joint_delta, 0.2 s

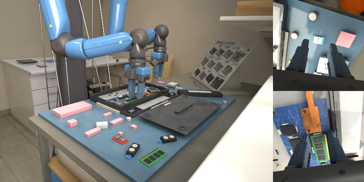R joints -27 6 99 0 -104 116, 425 -37 38, 0 0 -100, 100 2 0, 34. L joints 7 -15 125 0 -111 0, 332 246 69, 0 0 -100, -11 99 0, 38. Torso joints 751. Base. Camera 879 -573 277, -62 73 -30, 75 66 5

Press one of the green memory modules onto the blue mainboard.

R503505519500477497500 L500500500500500500500 B500500500
